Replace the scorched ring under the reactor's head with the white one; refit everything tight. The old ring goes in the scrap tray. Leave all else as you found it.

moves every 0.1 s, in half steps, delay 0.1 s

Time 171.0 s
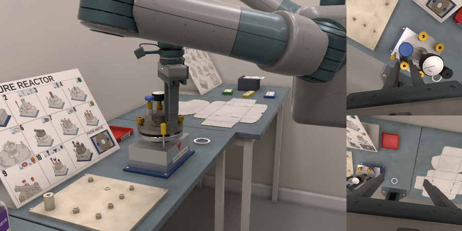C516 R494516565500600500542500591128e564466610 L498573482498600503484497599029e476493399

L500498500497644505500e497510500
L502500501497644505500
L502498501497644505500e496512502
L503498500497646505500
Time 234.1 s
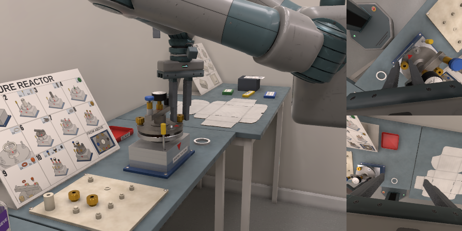C516 R494516565500600500542500591128e564466610 L504573495497600500407497464029e474483420

L500498500496644499500
L501500498496644499500e494520498
L501498498494644501500
L503498500494644501500
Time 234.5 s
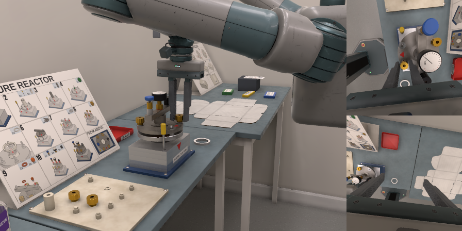C516 R494516565500600500542500591128e564466610 L504573495497600500412497547029e473487420

L503498500496646499500e496520502
L503500500496646499500
L500498500496644499500
L503498500494644501500e494520501
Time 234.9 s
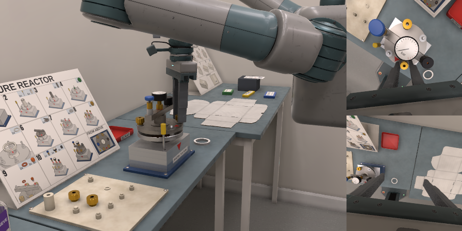C516 R494516565500600500542500591128e564466610 L504573495497600500478499598029e472490419

L503498500494644501500
L503498500494644501500e496516502
L502498501494644498500
L501500498493644500500e494518501
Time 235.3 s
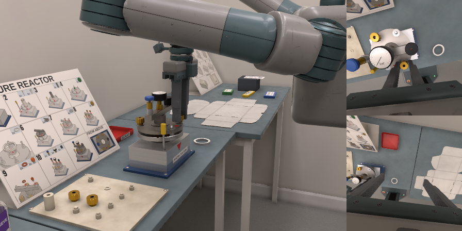C516 R494516565500600500542500591128e564466610 L504573495496600500559502581029e471494419

L501500498496646499500
L503498500496640499500
L503498500497570500500e491538499
L502498501502478501471
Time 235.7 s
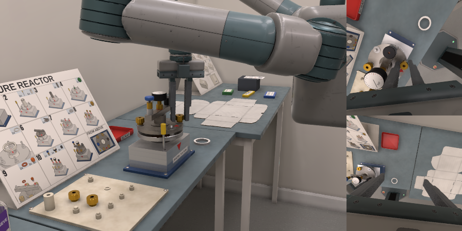C516 R494516565500600500542500591128e564466610 L504573495497600500599503511029e471497419

L503500500503404502500
L503500500504370501500e502494501
L503500500504360501500
L503500500504356501500
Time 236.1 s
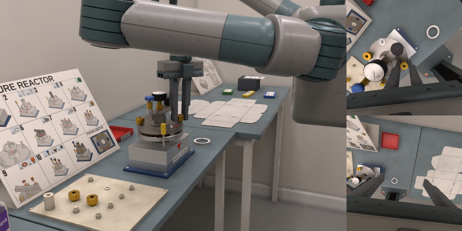C516 R494516565500600500542500591128e564466610 L504573495497600500582503557024e470500419

L503498500504354501500e503484502
L503498500504354501500
L503498500504356501500
L503498500506356502500e503486500
